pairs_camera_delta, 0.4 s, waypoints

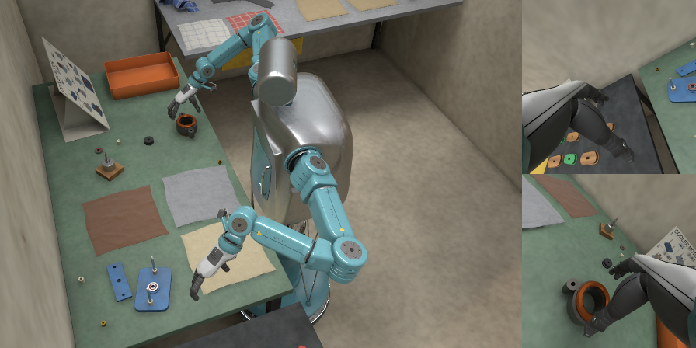R -321 -257 2152, -3 68 73, -90 30 -32, 96, tips 15 -12 123, 21 106 124, 4 107 125. L -139 296 1397, -4 68 73, 72 -49 49, 96, tips 15 12 123, 21 -106 124, 4 -106 125. Base. Camera 1512, 3 -68 -73

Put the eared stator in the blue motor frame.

R: position x=-2 y=+41 z=+44 rotation rx=+0.1 ry=-0.1 rz=+0.0 thumb thumb_x=+0 thumb_y=+0 thumb_z=+0 index index_x=+0 index_y=+0 index_z=+1 middle middle_x=+0 middle_y=+0 middle_z=+0 | base forward=+0 left=+0 turn_left=+0.0
